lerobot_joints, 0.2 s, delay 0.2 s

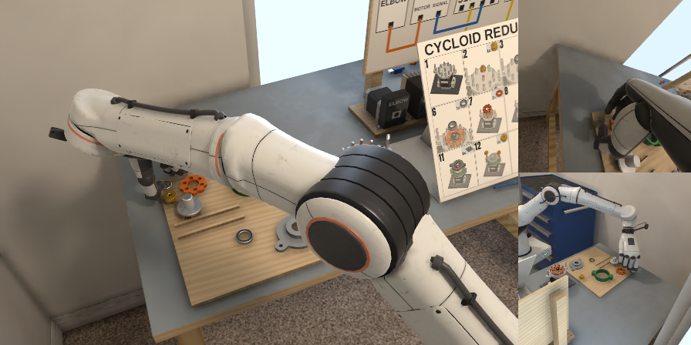R joints -22 42 60 -62 83 61, 787 166 19, 1 0 -100, 63 -78 1, 12, tips 24 44 154, 25 93 156, 9 61 104, -14 57 93, -30 55 84. Torso joints 300. Camera 107 315 635, 65 -35 -67, -53 -85 -7
{"j1.pos": -22.4, "j2.pos": 41.8, "j3.pos": 60.4, "j4.pos": -62.2, "j5.pos": 83.3, "j6.pos": 60.7, "grip.pos": 9, "thumb_x.pos": 24.5, "thumb_y.pos": 44.1, "thumb_z.pos": 153.7, "index_x.pos": 24.6, "index_y.pos": 93.3, "index_z.pos": 155.7, "middle_x.pos": 8.6, "middle_y.pos": 61.4, "middle_z.pos": 104.4, "ring_x.pos": -14.3, "ring_y.pos": 57.2, "ring_z.pos": 93.1, "little_x.pos": -30.2, "little_y.pos": 55.4, "little_z.pos": 83.9, "t1.pos": 300.3}

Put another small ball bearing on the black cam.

{"j1.pos": -22.4, "j2.pos": 42.0, "j3.pos": 61.4, "j4.pos": -62.1, "j5.pos": 82.1, "j6.pos": 62.0, "grip.pos": 0, "thumb_x.pos": 26.6, "thumb_y.pos": 63.1, "thumb_z.pos": 145.9, "index_x.pos": 27.9, "index_y.pos": 73.8, "index_z.pos": 147.6, "middle_x.pos": 8.6, "middle_y.pos": 61.9, "middle_z.pos": 98.7, "ring_x.pos": -14.4, "ring_y.pos": 57.2, "ring_z.pos": 88.9, "little_x.pos": -29.4, "little_y.pos": 56.6, "little_z.pos": 80.0, "t1.pos": 300.3}
